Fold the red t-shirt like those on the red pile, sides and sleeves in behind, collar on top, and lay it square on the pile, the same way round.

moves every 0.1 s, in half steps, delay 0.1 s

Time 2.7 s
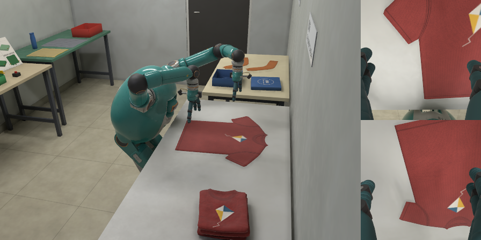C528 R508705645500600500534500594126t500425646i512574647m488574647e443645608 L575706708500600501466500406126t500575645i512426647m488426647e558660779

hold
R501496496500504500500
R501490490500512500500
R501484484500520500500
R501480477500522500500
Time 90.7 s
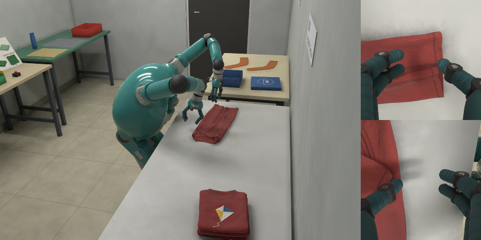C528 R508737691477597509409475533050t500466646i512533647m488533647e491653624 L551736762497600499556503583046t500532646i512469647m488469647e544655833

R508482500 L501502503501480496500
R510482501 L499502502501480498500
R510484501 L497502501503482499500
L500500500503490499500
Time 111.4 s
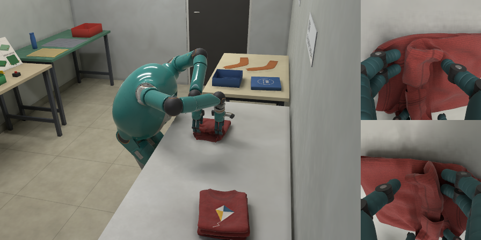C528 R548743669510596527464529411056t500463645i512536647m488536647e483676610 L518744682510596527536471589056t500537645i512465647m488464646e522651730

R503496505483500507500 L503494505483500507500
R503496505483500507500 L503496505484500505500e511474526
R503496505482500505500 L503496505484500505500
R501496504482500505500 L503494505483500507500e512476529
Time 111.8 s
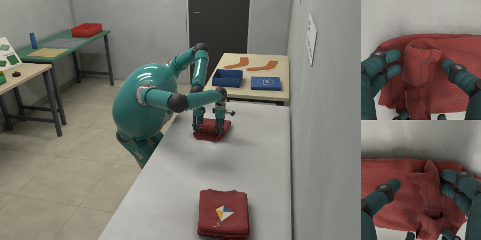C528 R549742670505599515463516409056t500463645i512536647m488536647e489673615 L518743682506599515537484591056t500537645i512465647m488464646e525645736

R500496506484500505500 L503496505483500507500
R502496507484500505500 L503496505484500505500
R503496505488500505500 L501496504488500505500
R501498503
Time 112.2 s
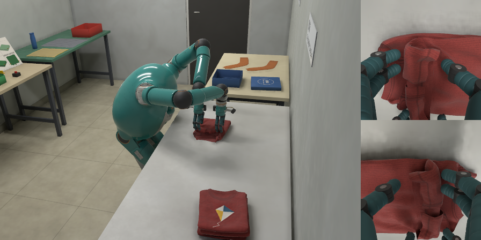C528 R549741671501600503462503407056t500463645i512536647m488536647e495671619 L518742683501600502538498593056t500537645i512465647m488464646e527640742

hold
hold
hold
R500500500
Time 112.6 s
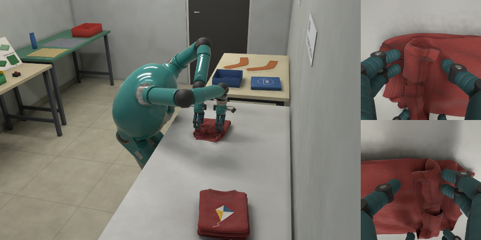C528 R549741671500600500463500407056t500463645i512536647m488536647e496671621 L518742683500600500538500593056t500537645i512465647m488464646e528639743

hold
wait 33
R502500501491500503500 L499500504491500501500e500490513
R503498503484500505500 L498500506484500505500
R505498506481500507500 L500498508481500507500e509482530
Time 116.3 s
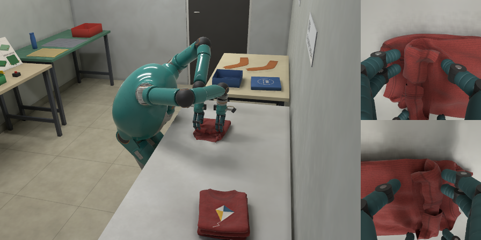C528 R549741671498600496463496407056t500463645i512536647m488536647e497670621 L518742684499600496538504592056t500537645i512465647m488464646e528639744

R505498506481500507500 L500498508481500509500e508482528
R505500504481500507500 L498498506481500507500
R505500506481500507500 L498498506481500507500
R505500506479500506500 L500500508481500507500
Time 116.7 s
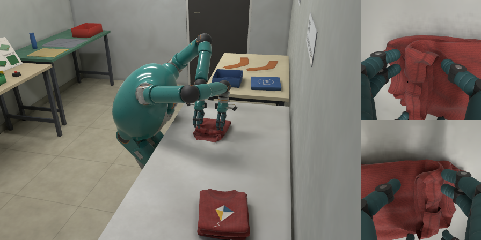C528 R550740672493598483463481409056t500463645i512536647m488536647e503669628 L517741685494598482537519591056t500537645i512465647m488464646e530635750

R503500503482500505500 L500500508483500507500
R501504498489500503500 L498504499490500505500
R497508491 L496508492
R496508486 L494508486
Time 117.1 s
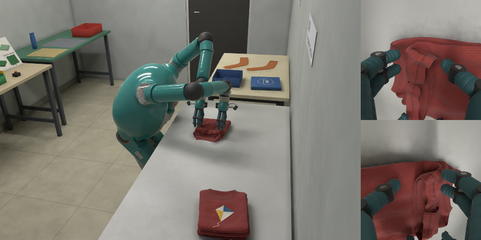C528 R551741672490595472464470412056t500463645i512536647m488536647e508668634 L517742685490595472536530588056t500537645i512465647m488464646e533634755

R495508484 L494506486
R494504486 L494504486
R495500484 L493502483
R493498481 L491500481
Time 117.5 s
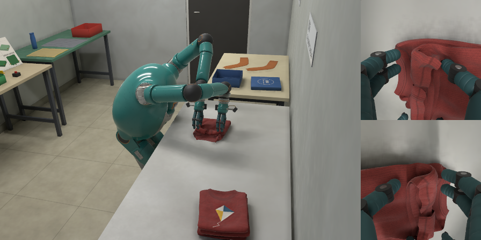C528 R549742668490596472464470412056t500463645i512536647m488536647e507669632 L516743682490596472536530589056t500537645i512465647m488464646e532636752

R491500481 L491500481
R490500478 L492498479
R490500478e485492487 L490500478
R492500479 L490500478e485502481
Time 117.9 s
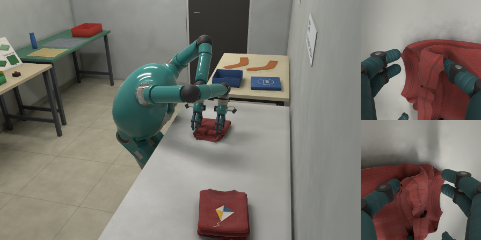C528 R547742664490596472464470412056t500463645i512536647m488536647e504669629 L514743678490596472536530589056t500537645i512465647m488464646e531637749

R492498479 L492498479
R491498476 L493498477
R489502476 L491500476
R490500478 L490500478
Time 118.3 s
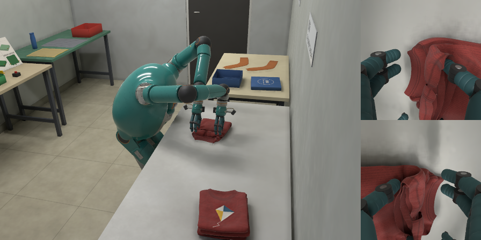C528 R545742659490596472464471412056t500463645i512536647m488536647e500667626 L512743673490596472536529589056t500537645i512465647m488464646e529638745

R490500478 L490500478
R490500478 L491500476
R490500478 L490500478
R492500479 L492498479
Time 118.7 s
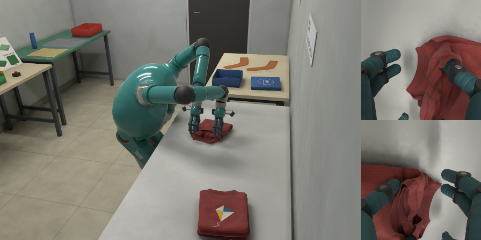C528 R543742654490596472464471412056t500463645i512536647m488536647e497667622 L510743668490596472536529589056t500537645i512465647m488464646e527640742

R492500479 L492500479
R492500479 L492500479
R492500479 L494500479
R491500481 L493500481
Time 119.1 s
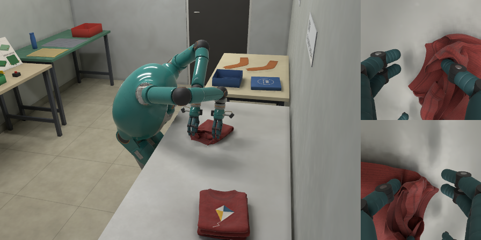C528 R541742650490596472464471411056t500463645i512536647m488536647e493667619 L508742663490596472536529589056t500537645i512465647m488464646e525642739

R493500481 L493500483
R493502483 L493502483
R493502483 L495502484
R494500486 L496500486
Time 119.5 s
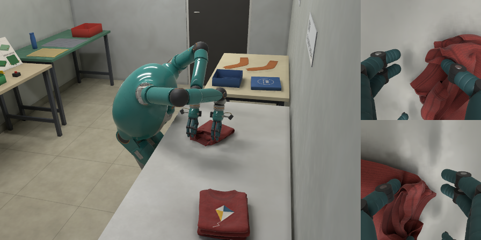C528 R539742646490596472464471412056t500463645i512536647m488536647e490668617 L507743659490596472536529589056t500537645i512465647m488464646e524644736

R495500488 L495500488
L496500492
R499500497
hold
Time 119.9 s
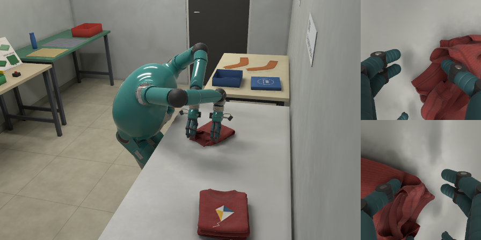C528 R538742644490596472464471411056t500463645i512536647m488536647e488668615 L506743657490596472536529589056t500537645i512465647m488464646e523645734

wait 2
R502488501503500499500 L497488495503500499500
R504478501507500498500 L494476492505500497500
R506472502509500497500 L494468494505500497500
R508470502509500497500 L497466497507500498500
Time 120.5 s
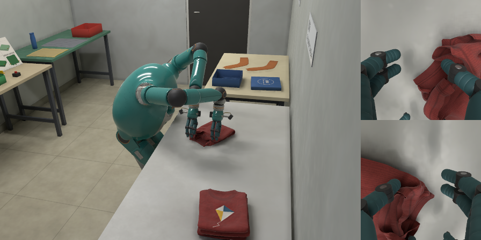C528 R539740644491596475464473411056t500463645i512536647m488536647e487667615 L506740656491596474536528589056t500537645i512465647m488464646e522644734

R509468505509500497500 L499464502507500498500
R511466505509500497500 L501464504507500498500
R513466506509500497500e493484502 L503464509505500497500
R514466509509500497500 L506464514505500497500
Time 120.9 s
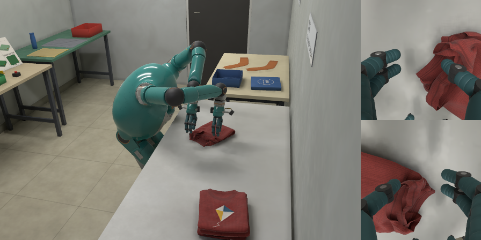C528 R541733645493598482463481409056t500463645i512536647m488536647e484665614 L505733657492597479537523590056t500537645i512465647m488464646e520641735

R515468511509500497500 L508466521507500498500
R517468512509500497500 L511468526507500498500
R519470512509500497500 L513470531507500498500
R519472514509500497500 L516470534507500498500
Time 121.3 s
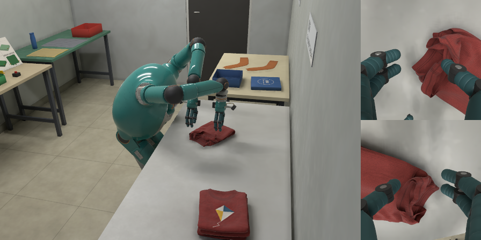C528 R544726647496599489463488408056t500463645i512536647m488536647e484663615 L507725661494598483537518591056t500537645i512465647m488464646e520637739

R520474517509500497500 L518474537507500498500
R518476516509500499500 L520478538507500498500
R519480514509500497500 L519482540507500498500
R517482512509500497500 L516486534507500498500
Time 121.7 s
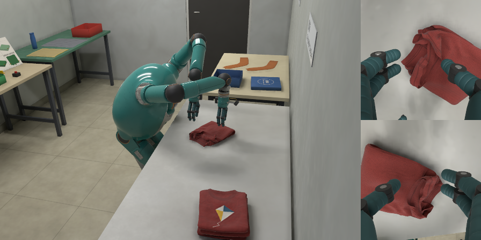C528 R549720651498600496462495407056t500463645i512536647m488536647e486662616 L511719669495599488537513592056t500537645i512465647m488464646e521632745

R509490505 L509492519
L503498505
R500500500
L500500500
Rt500496500i500504500m500504500 L501500503500502500500t500504500i500495500m500496500
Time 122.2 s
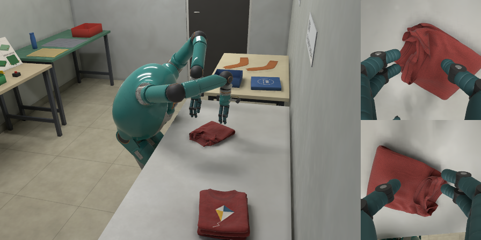C528 R551718652500600500462500407056t500463645i512536647m488536647e486662617 L513717674496599490537510592056t500537645i512465647m488464646e522630748

R492500498500502500500t500488500i500513500m500512500 L506500506499512497500t500513500i500487500m500487500
R484502497500504500500t500480500i500521500m500520500 L513500511499524497500t500520500i500479500m500480500
R480502496500506500500t500477500i500524500m500525500 L519502514499530497500t500524500i500475500m500475500
R480502496500506500500t500473499i500526499m500527499 L519504519499530497500t500522501i500476500m500477500
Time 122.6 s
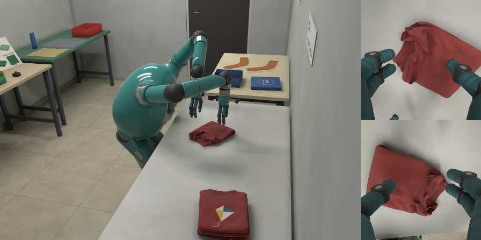C528 R549718652500600500461500408078t500452646i512547647m488547647e485661616 L514717675497599490546510588079t500549645i512453647m488453647e524631749

R480502496500506500500t500483500i500518499m500518499 L519502519499530497500t500514500i500485499
R478502495500506500500i500510499m500510499 L520502517499530497500t500507499e533514521
R478504495500506500500t500495500 L522506517499530497500t500504500e542522521
R479504493500506500500t500498500i500501500 L524506518498530499500t500502500e543526522
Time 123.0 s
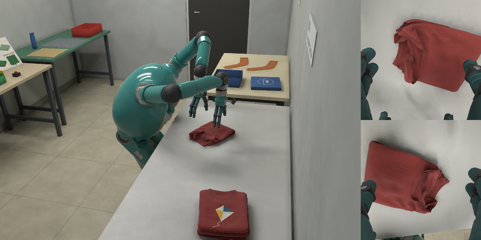C528 R545718651500600500457500410126t500427646i512573646m488573646e481662614 L519718679496599490565510576123t500570646i512430647m488430647e530633754

R478504495500506500500 L524506518498528499500t500501500e535522522
R478506495500506500500 L522508517499528497500e528518519
R478506495500506500500 L522508515499530497500
R478506495502506501500 L523510514499530497500
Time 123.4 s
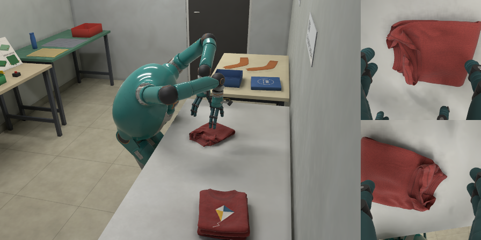C528 R540719650500600500453500412126t500425646i512574646m488574646e477662611 L524719683495599489580511559125t500572646i512430646m488430647e538637759

R478508495502506501500 L524512512499530497500
R478508495499506502500 L524512510499530497500
R478508495499506502500 L523512507499530497500
R480510496500506500500e481496494 L522512505499530497500
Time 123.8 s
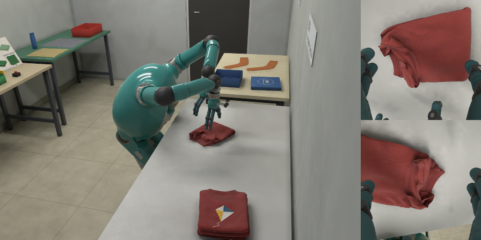C528 R535721649500600500449500414126t500425646i512574646m488574646e473662610 L529722685494599489591510539125t500572646i512430646m488430647e543641762

R483510495500506500500 L520514502499528497500
R485510495500506500500 L520514498499528497500
R484512497500506500500 L521516494499530497500
R484512497500506500500 L521516492499530497500
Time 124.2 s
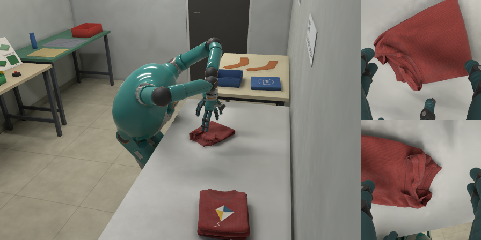C528 R532723648500600500445500417126t500425646i512574646m488574646e469662608 L533725686493599490598509518125t500572646i512430646m488430647e547645763

R487512496500506500500 L521518492499530497500
R489512496500506500500 L523520493499530497500
R492512498500504500500 L524522491499530497500
R494512500500504500500 L521524492497528497500
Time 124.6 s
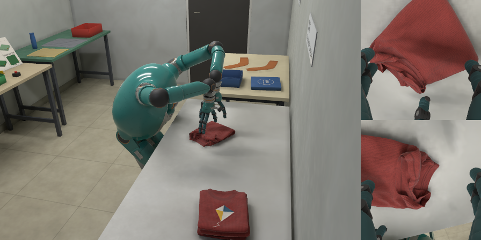C528 R528726648500600500441500419126t500425646i512574646m488574646e467663607 L538729684493599490600507495125t500572646i512430646m488430647e550651761

R494514500500506500500 L519526493497528497500
R496514499500506500500 L516526495499530497500
R498512499500506500500 L512524495499530497500
R500512500500506500500 L508524496499530497500
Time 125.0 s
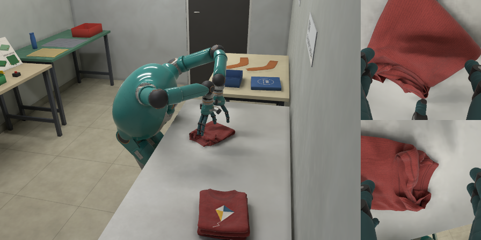C528 R527728647500600500438500422126t500425646i512574646m488574646e466664607 L542734683492599490596505473125t500572646i512430646m488430647e552657760

R500514500500506500500 L503522497499530497500
R500516500500506500500 L501522498499528497500
R500518500500506500500 L500522500498528499500
R500518500500506500500 L500522500496530499500
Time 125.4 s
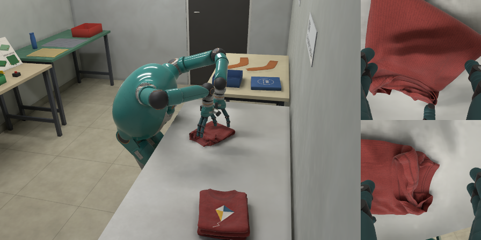C528 R527731647500600500434500424126t500425646i512574646m488574646e466665606 L543739682492599491588503453125t500572646i512430646m488430647e553662759

R501518503500506500500 L502522501497530497500
R501518503500506500500 L500522500499530497500
R500518500500506500500 L500520500499530497500
R500518500500506500500 L500518500499528497500
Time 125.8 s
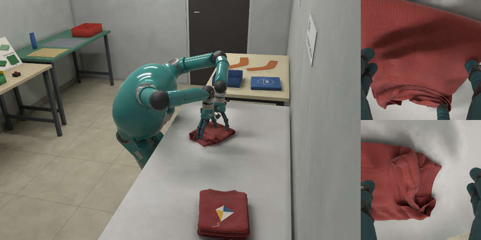C528 R527735648500600500431500428126t500425646i512574646m488574646e467666606 L543744682491599491575501434125t500572646i512430646m488430647e555666759

R502518501500506500500 L500514500
R504516501502506501500 L500512500500504500500
R502516501502506501500 L500514500
R502516501500506500500 L500516500
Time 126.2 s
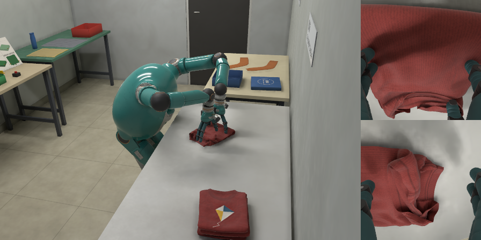C528 R528739648500600500428500431126t500425646i512574646m488574646e468668606 L543747682491599492566500425125t500572646i512430646m488430647e555668758

R502514501500506500500 L500514500
R504514501500504500500 L500512500e497498495
L500508500e497494497
hold
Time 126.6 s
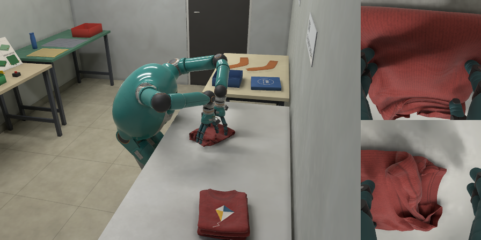C528 R528742648500600500425500434126t500425646i512574646m488574646e469669606 L543750682491599492566500425125t500572646i512429646m488429647e555669757

Li500500501
hold
hold
R500508500
R500518500 Li500501500
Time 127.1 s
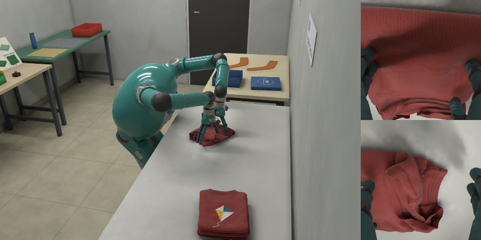C528 R528743648500600500425500434126t500425646i512574646m488574646e469669606 L543750682491599492566500425125t500572646i512429647m488429647e555669757

R501522498
R499518497
R495514494
R493510489e489498496 Lt500500499
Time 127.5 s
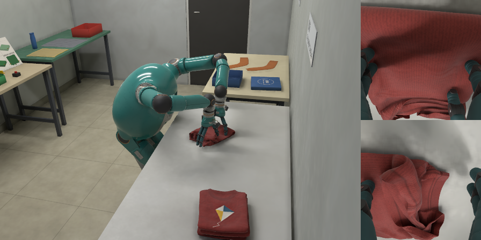C528 R528747647499600500425500434126t500425646i512574646m488574646e470670606 L543750682491599492566500425125t500572646i512429647m488429647e555669757

R488506486e482492497
R483504482e477494495
R479502481500502500500e469502490
R479500481e473500494 Lm500500499
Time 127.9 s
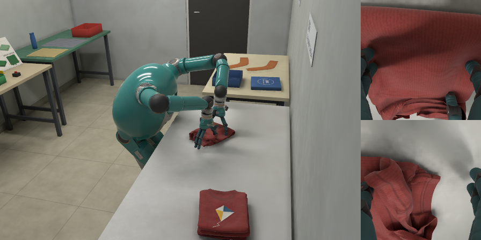C528 R525748644500600500425500434126t500425646i512574646m488574646e466669605 L543750682491599492566500425125t500572645i512429647m488429647e555669757

R479500479e471500493
R481500481 Lt500500501
R479502481
R479500481 Lm500500501
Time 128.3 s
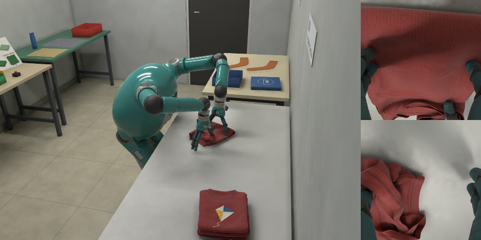C528 R520748640500600500425500434126t500425646i512574646m488574646e460670603 L543750682491599492566500425126t500572645i512429647m488429646e555669757

R479500481 Li500501500
R479500481
R479500481
R479500481
